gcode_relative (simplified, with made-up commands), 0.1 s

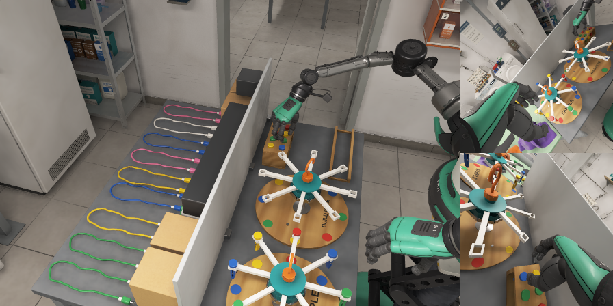R 565 -241 153, 0 1 -100, 55 84 1, 34, tips 15 22 124, 24 72 125, 6 72 125, -10 40 66, -21 39 59. L 267 355 417, 0 0 -100, -94 35 0, 54, tips 15 -13 124, 21 -81 126, 4 -81 125, -12 -82 122, -28 -83 109. Base. Camera 451 790 1023, 22 -70 -68, -96 -29 -1

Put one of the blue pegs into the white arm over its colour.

T1 G91 G1 X1.7 Y-3.1 Z-10.0 A0.0 B0.0 C0.0 S25.6
T1 M100 (thumb) -1.2 -12.0 3.3
T1 M100 (index) 1.0 7.3 2.4
T1 M100 (middle) 0.0 6.7 2.4
T1 M100 (ring) 0.0 0.0 2.8
T1 M100 (little) 0.0 0.0 2.8
